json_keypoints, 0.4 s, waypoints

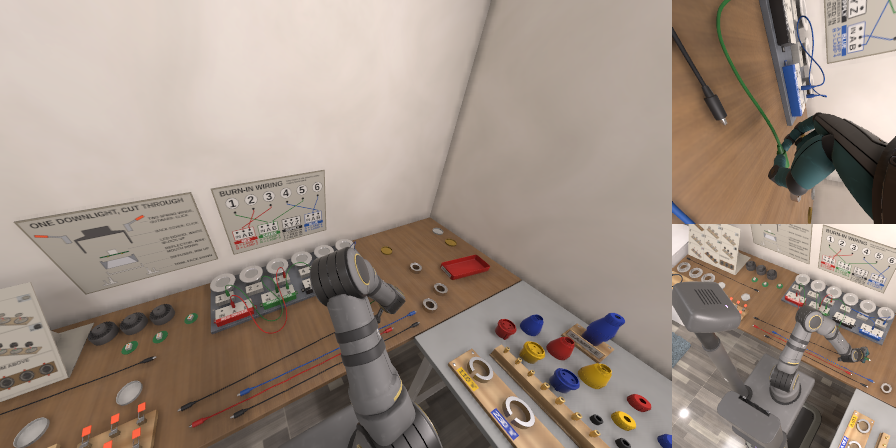R 433 -274 50, 4 -53 -85, 100 4 2, 1, tips 15 30 90, 16 49 91, 5 38 53. Base. Camera 20 122 756, 75 -34 -57, -42 -91 0
{"arm": {"points": [428.4, -210.4, 151.2, 422.3, -274.6, 49.5, 443.5, -273.7, 49.9], "thumb": [15.0, 29.7, 90.0], "index": [16.1, 49.3, 91.2], "middle": [5.5, 37.7, 52.7]}, "base": [0.0, 0.0, 0.000]}

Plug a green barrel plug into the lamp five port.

{"arm": {"points": [448.8, -224.5, 226.3, 460.3, -252.9, 109.8, 479.4, -258.2, 114.8], "thumb": [15.7, 36.6, 86.4], "index": [16.7, 42.1, 87.2], "middle": [5.5, 37.7, 52.8]}, "base": [0.0, -0.1, 0.000]}
